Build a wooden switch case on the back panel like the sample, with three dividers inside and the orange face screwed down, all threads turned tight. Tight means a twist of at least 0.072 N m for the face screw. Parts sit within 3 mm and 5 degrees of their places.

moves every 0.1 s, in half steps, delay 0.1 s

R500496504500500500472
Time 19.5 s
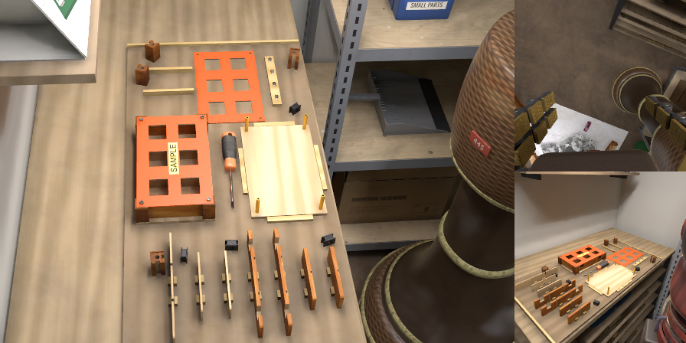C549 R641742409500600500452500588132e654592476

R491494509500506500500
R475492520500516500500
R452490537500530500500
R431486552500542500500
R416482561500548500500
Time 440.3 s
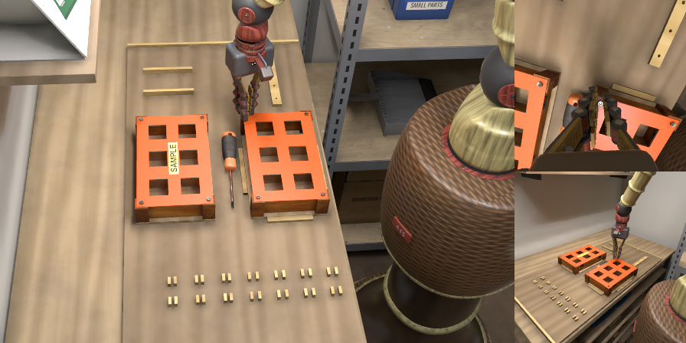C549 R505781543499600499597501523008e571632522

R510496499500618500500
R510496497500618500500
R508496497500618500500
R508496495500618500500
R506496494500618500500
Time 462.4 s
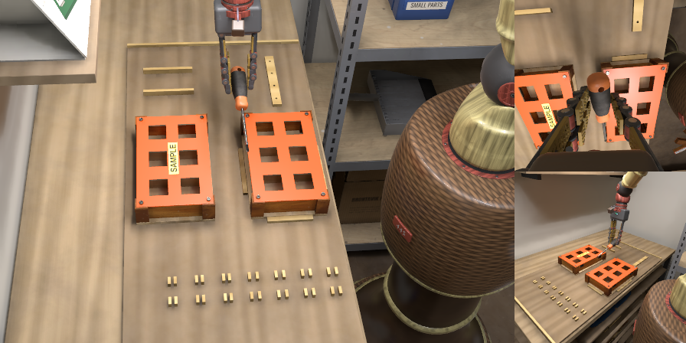C549 R502753543504599490600497507034e582623521

R553484610544498507500
R553502610544496507500
R550518599544496507500
R543528585540498507500
R529540554526498506500
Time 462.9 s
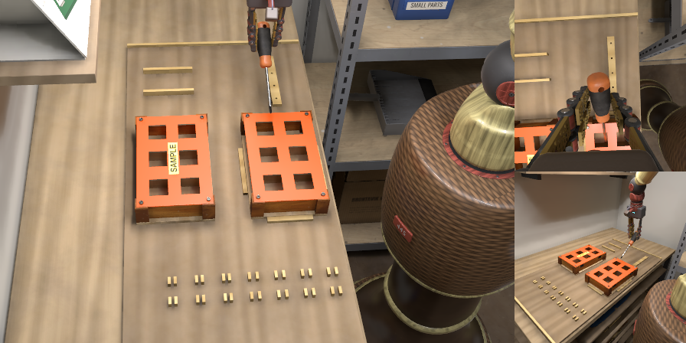C549 R515753572498596527600500508034e592620520

R516548529
R511550513
R506544506
R504524500
R504504498
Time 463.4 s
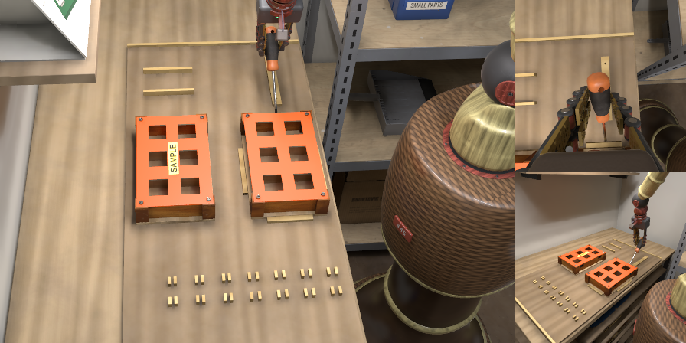C549 R518765578496594534600501509034e587625523

hold
hold
R502506498502500500500
R502512496
R502512494
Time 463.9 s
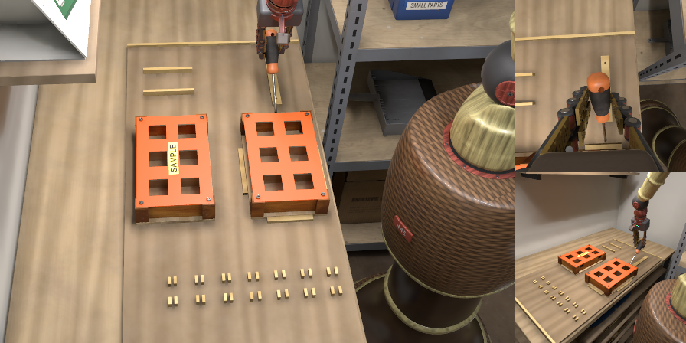C549 R519767578496594535600501509034e586626523

R502506494
R504502494
R505500492500500500500
R505494488498500500500
R505490480494500500500
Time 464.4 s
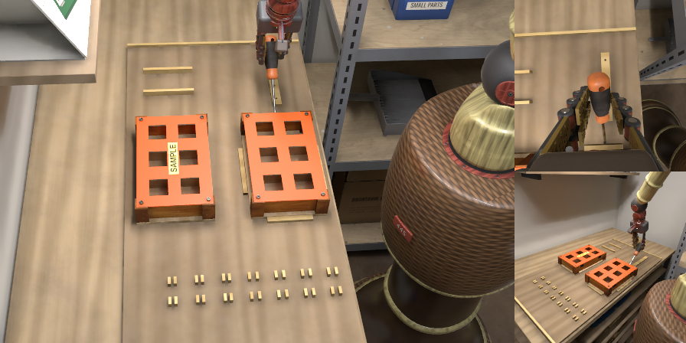C549 R519768576496593535600501509034e586626522

R508484472490500499500
R508482466486500499500
R508480462484502499500
R509482458484502499500
R511484455484500499500
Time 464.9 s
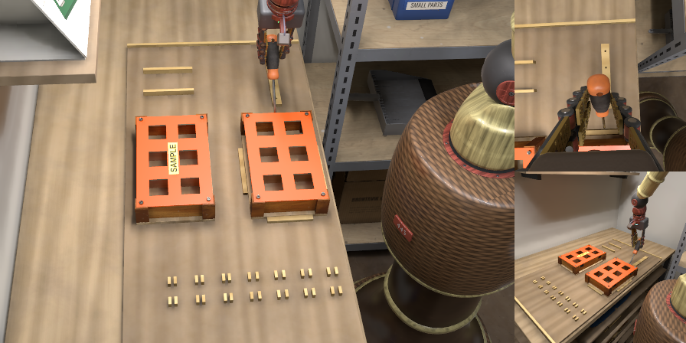C549 R519763570497596527600501509032e590622520

R511486451482500499500
R509490448478502499500
R507494446478502501500
R509498448478502501500
R509502450480502501500
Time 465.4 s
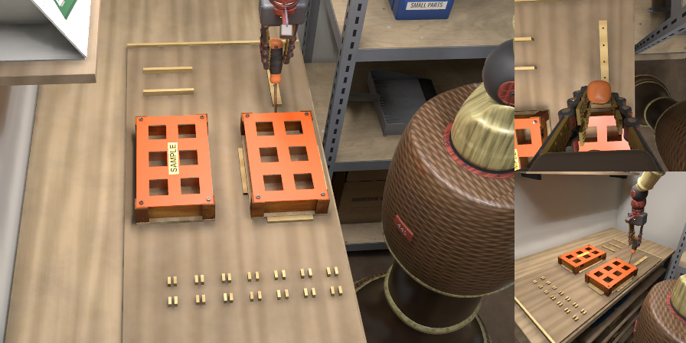C549 R520757558499599514599499510032e593619518

R509508454482502501500
R509510458482500501500
R510512467484500501500
R507514478488502501500
R506514496
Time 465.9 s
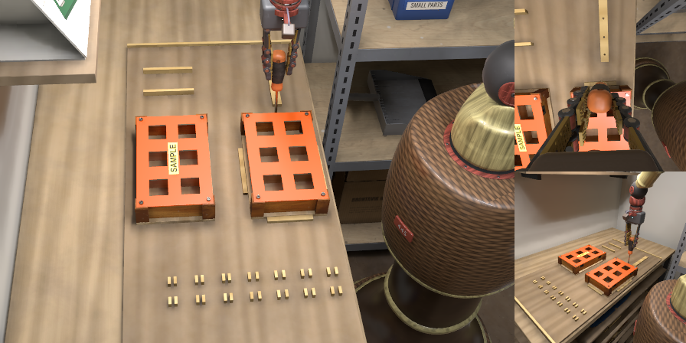C549 R521756549500600503600500510032e594618517

R505514510494500502500
R505514510
hold
R504514500
hold
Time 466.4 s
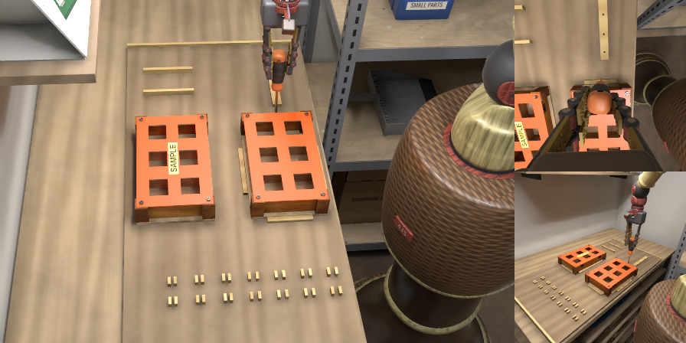C549 R521756550500600500600500509032e593618518

R504512500
R506496506
R503476516
R500452526
R502438528
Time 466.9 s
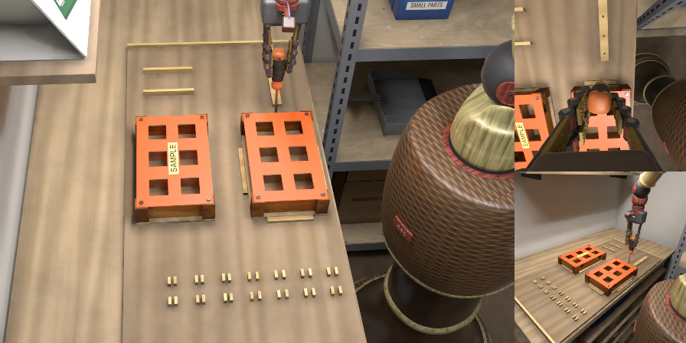C549 R521753553500600500600500509031e596617518

R503446522
R501458516
R501476508
hold
hold
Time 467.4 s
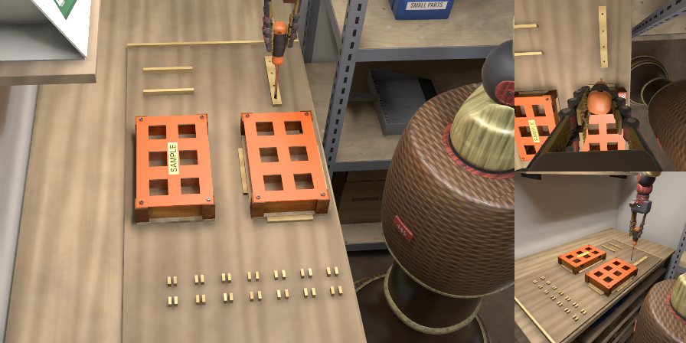C549 R521743558500600500600500509031e599615518

hold
R500494496500476502500
R495490492500448502500
R491486489502422502500
R489484487502404500500
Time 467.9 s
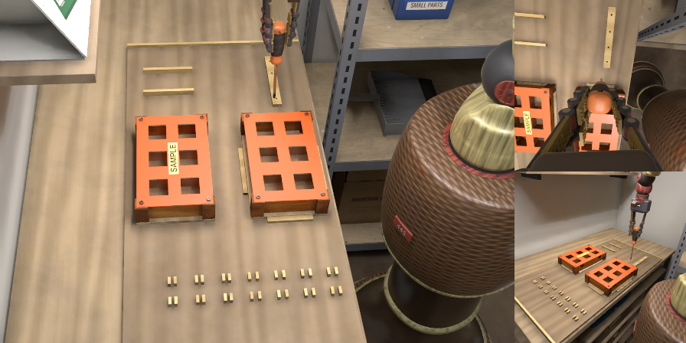C549 R519742556499600500594501535031e599615517

R489484487500394500500
R489486487500392502500
R489488487500392502500
R489488485500392502500
R487488483498390502500
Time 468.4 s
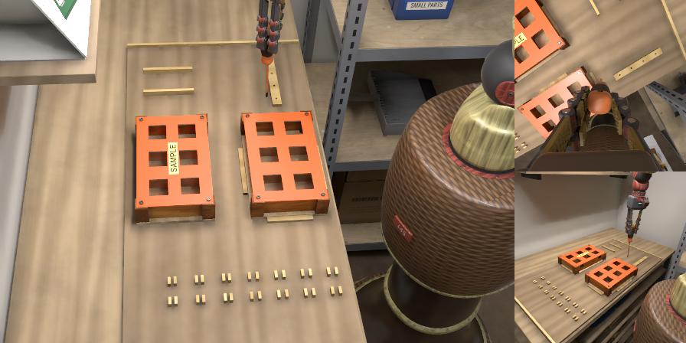C549 R515739553498600499521501598031e598614517

R485490481498390502500
R485492483498392502500
R485492485498392502500
R489494485498390502500
R489496485498390504500
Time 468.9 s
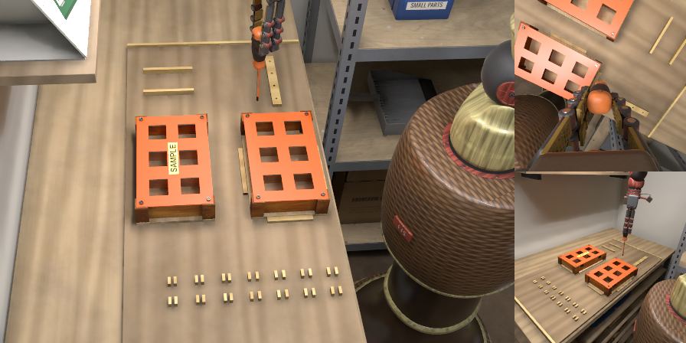C549 R511737549500600496427502568031e595615517

R487496485498392502500
R489494483498392500500
R489496483498390500500
R487496485498392500500
R489496485498394500500
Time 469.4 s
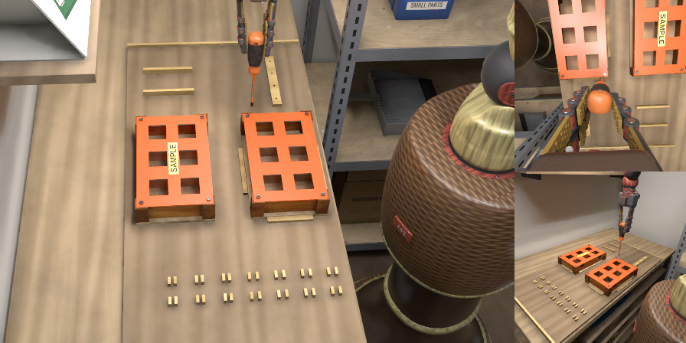C549 R506737545504600496404502472031e590617517

R491498487498400500500
R495504492498424500500
R497510492498454500500
R500508496498478502500
hold
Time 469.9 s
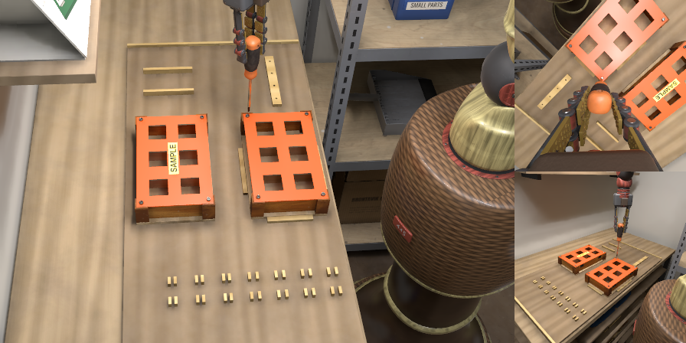C549 R504739542507600498444502417031e587618516

hold
hold
R502500498502500498500
R500506496
R500508496
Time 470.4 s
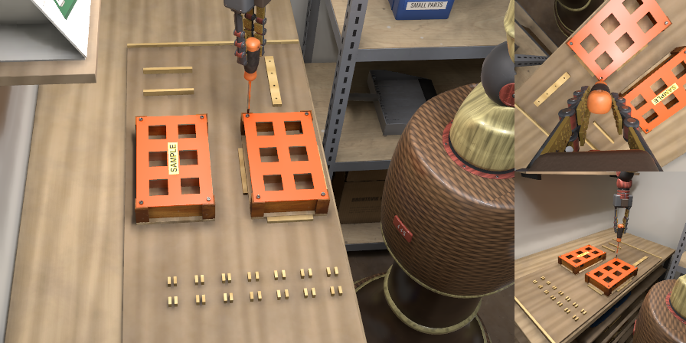C549 R504740542507600498446502416031e586618516

R502506500
R506502500
R506502500500508502500
R508504501500546502500
R508504503500586500500
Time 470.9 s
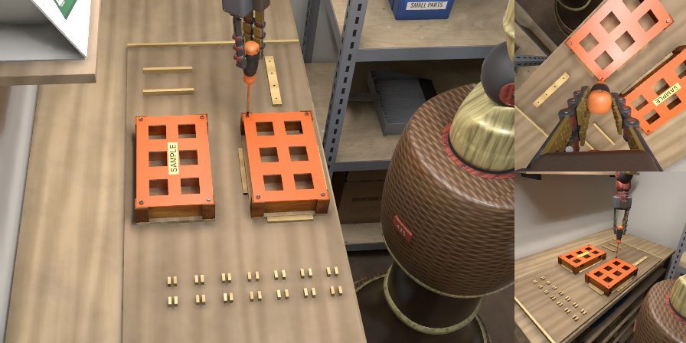C549 R504742542506600498440502420031e586619517

R510506503500606500500
R510506503500610500500
R512506501500610500500
R512506499500610500500
R512506497500612500500
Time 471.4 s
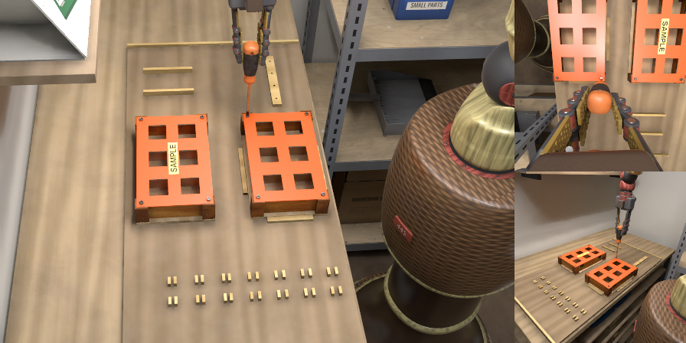C549 R505742543501600494400502506031e589617517

R510506495500612500500
R510506493500610500500
R511506491500610502500
R509506491500610502500
R507504490500610500500
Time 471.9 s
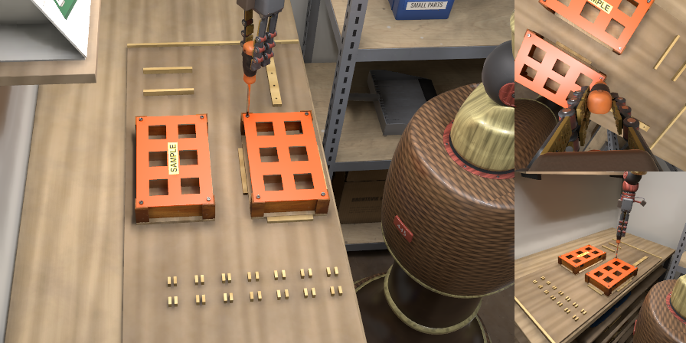C549 R507742542494600496454501589031e594616515

R505504490498610500500
R505506490498610500500
R503506490498610502500
R501502492498610502500
R499502492498612502500
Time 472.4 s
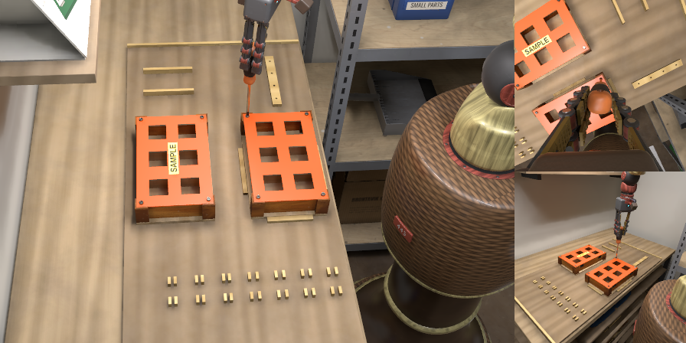C549 R507742540493600503553501585031e596615513

R496502494498612502500
R496502496498610502500
R496502496500602502500
R498502496500564502500
R502502498500524502500
